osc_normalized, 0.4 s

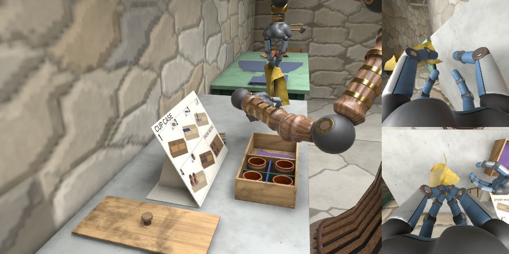R 490 -219 332, 0 0 -100, 71 71 0, 1, tips 0 -11 180, 9 1 181, -1 9 181, -12 2 179. L 491 -60 134, -31 -84 -44, -55 54 -63, 57, tips 0 38 179, 39 0 179, 0 -39 179, -39 0 179. Base. Camera 394 1338 624, 30 -88 -38, -95 -31 -3

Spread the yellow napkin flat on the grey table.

[0.000, 0.000, 0.000, 0.000, 0.000, 0.000, 1.00, 0.000, 0.000, 0.000, 0.000, 0.000, 0.000, 0.000, 0.000, 0.000, 0.000, 0.000, 0.000, 0.000, 0.000, 0.000, 0.000, 0.000, 0.000, 0.41, 0.000, 0.000, 0.000, 0.000, 0.000, 0.000, 0.000, 0.000, 0.000, 0.000, 0.000, 0.000, 0.000, 0.000, 0.000]
